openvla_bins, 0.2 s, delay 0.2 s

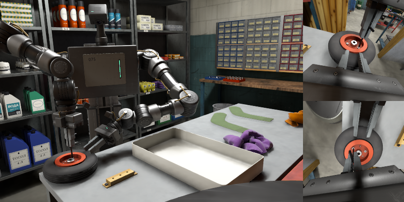R -313 162 918, 3 97 22, 88 8 -47, 4. L -250 192 957, -65 54 -53, -70 -14 70, 28. Base. Camera 460, -3 -97 -23

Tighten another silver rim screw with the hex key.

128 128 128 130 179 140 0 128 128 128 128 128 128 66 128 128 128
